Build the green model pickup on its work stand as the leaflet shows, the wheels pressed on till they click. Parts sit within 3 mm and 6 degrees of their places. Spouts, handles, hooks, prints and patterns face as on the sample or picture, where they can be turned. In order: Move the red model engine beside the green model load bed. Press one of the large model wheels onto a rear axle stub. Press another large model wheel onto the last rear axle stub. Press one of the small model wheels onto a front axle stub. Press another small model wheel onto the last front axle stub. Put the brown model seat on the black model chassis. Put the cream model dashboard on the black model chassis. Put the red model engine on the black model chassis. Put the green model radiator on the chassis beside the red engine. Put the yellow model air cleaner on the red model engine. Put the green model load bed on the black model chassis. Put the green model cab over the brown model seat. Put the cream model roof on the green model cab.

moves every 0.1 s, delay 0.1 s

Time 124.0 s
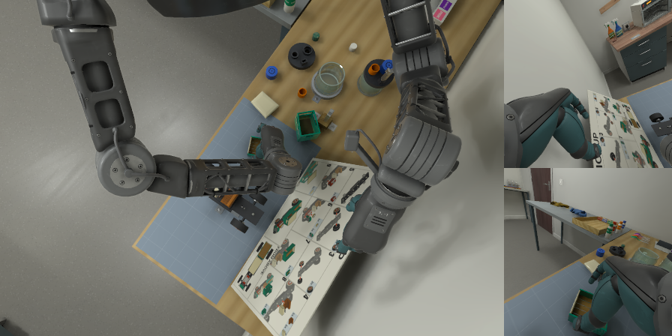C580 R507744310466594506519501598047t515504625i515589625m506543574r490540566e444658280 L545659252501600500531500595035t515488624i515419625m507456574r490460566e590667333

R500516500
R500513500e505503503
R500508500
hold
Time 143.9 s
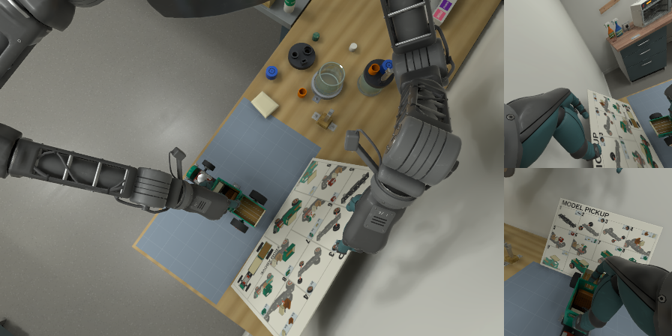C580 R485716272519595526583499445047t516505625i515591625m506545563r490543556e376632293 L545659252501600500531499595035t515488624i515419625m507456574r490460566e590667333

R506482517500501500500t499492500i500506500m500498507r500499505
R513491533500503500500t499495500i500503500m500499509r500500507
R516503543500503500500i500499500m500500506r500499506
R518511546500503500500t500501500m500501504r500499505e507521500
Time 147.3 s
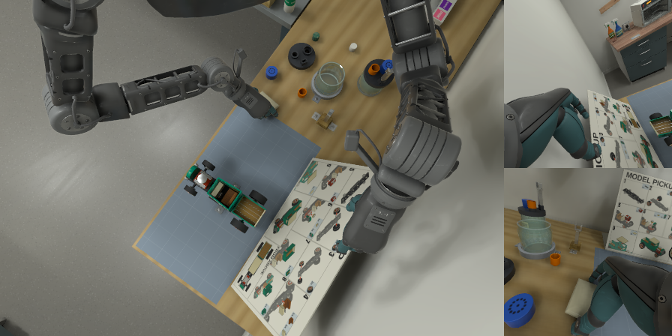C580 R513755343524594524570500429049t515502625i515590626m506543574r490541566e402684317 L545659252501600500531499595035t515488624i515419625m507456574r490460566e590667333

Rt500510500i500490500
Rt500503500i500495500m500500499r500500499
Rt501514500i501485500m500500497r500500497
Rt501525498i502474498
Rt501527498i502473497m500500497r500500497
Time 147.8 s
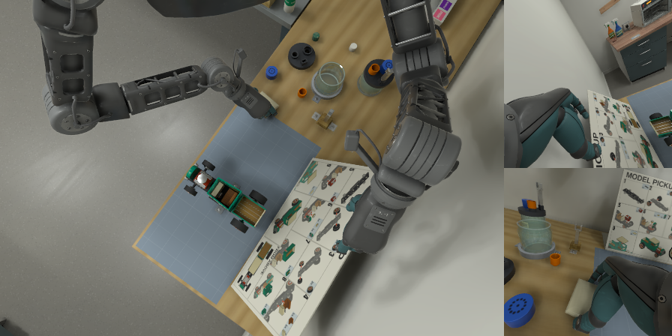C580 R513755343524594523570500429044t515506625i515586626m506543572r490541564e402684317 L545659252501600500531499595035t515488624i515419625m507456574r490460566e590667333

R500498500t501529497i502472496m500500497r500500497
R500488500m500500497
R499476497m500500497r500500497e496494491
R495467488500499500500m500500497r500500497e491487483
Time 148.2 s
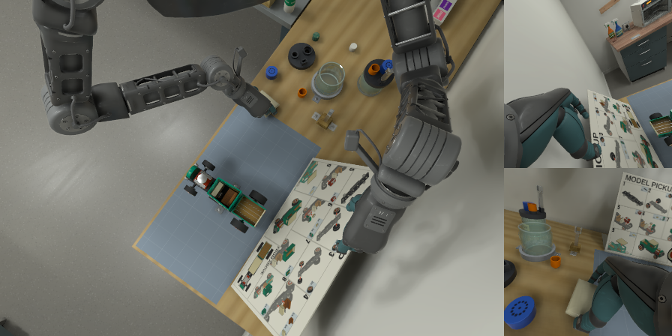C580 R513752344524594524570500429044t515506625i515586626m506543569r490541561e402683317 L545659252501600500531499595035t515488624i515419625m507456574r490460566e590667333

R491463476500497500500e485480477
R487465466500497500500t502529496m500500497r500501497e481473474
R485469460500497500500
R484472457500497500500m500500497
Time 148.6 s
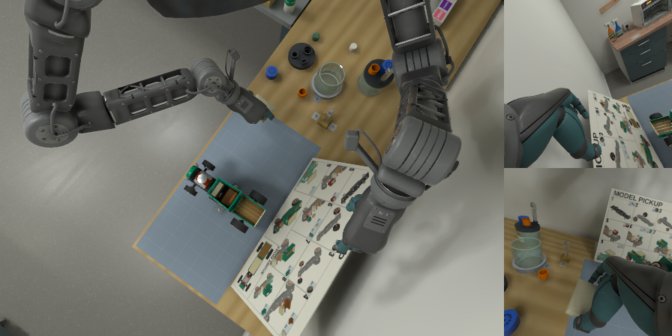C580 R508737333523594524573500432044t515506625i515586626m506543566r490541558e396676308 L545659252501600500531500595035t515488624i515419625m507456574r490460566e590668333

R484474456500497500500m500501498r500501499
R484475455500497500500
R484475455500497500500
R483476455500497500500e482458486
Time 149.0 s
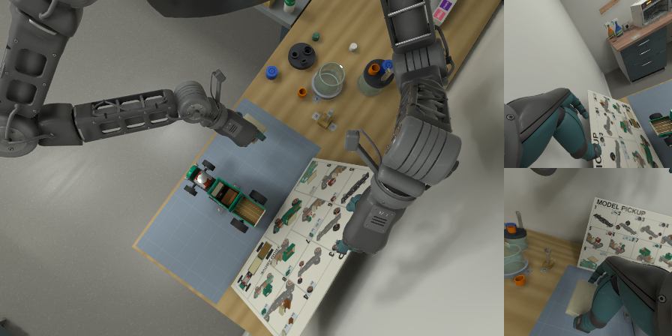C580 R501726314522594525576500435044t515506624i515586626m506544563r490542556e387660299 L545659252501600500531500595035t515488624i515419625m507456574r490460566e590667333

R483476454500497500500
R483477453500497500500
R483478454500497500500
R483479455500497500500
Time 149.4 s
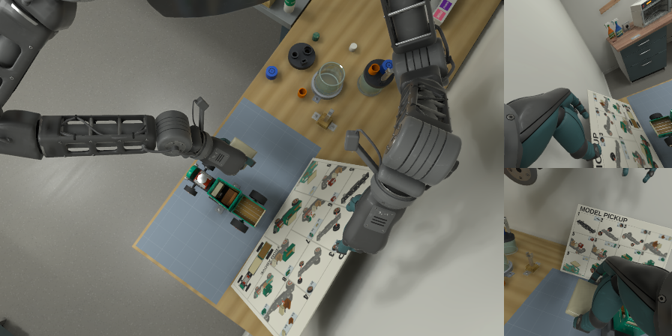C580 R494716295521594526579500439044t515506624i515586626m506544563r490542556e379643295 L545659252501600500531500595035t515488624i515419625m507456574r490460566e590667333

R483481454501497500500
R483486456501497500500
R485494460500497500500
R491507474
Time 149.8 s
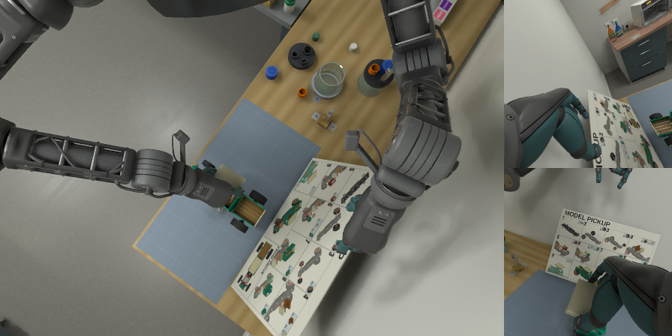C580 R487708276520594527582500442044t515506624i515586626m506544563r490542556e375631294 L545659252501600500531500595035t515488624i515419625m507456574r490460566e590667333

R496515488500499500500
R498513498
hold
R500501501
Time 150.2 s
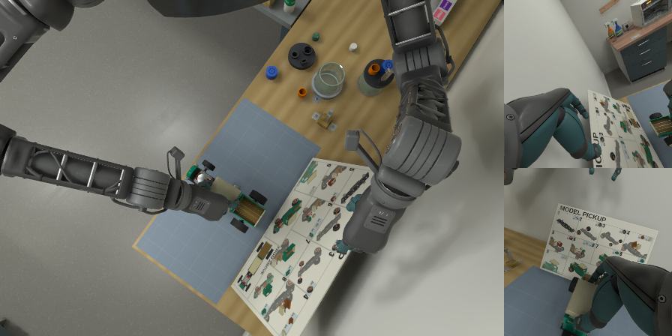C580 R485713271519594528583500444044t515506624i515586626m506544563r490542556e376630293 L545659252501600500531499595035t515488624i515419625m507456574r490460566e590667333

hold
hold
R501502501499499501500
R501505501
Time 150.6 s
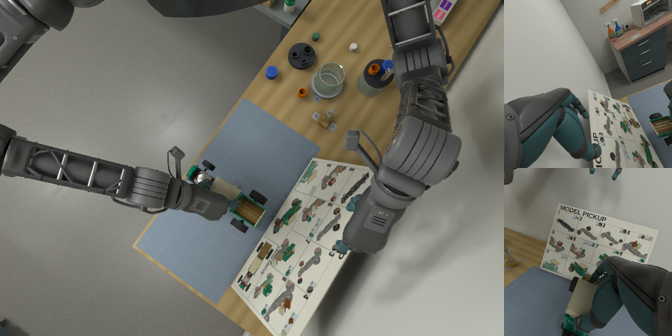C580 R485713271519594527583500444044t515506624i515586626m506544563r490542556e376631293 L545659252501600500531499595035t515488624i515419625m507456574r490460566e590667333

R501505501499500500500
R500504501
R499504501
R499505500
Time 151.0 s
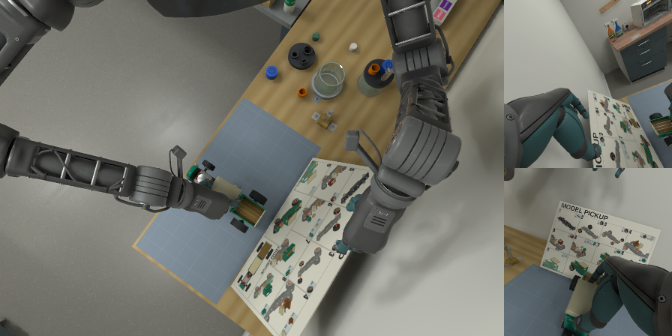C580 R485715272519595526583499444044t515506624i515586626m506544563r490542556e377631293 L545659252501600500531499595035t515488624i515419625m507456574r490460566e590667333

R499506500
R499507501
R499506502
R499504502
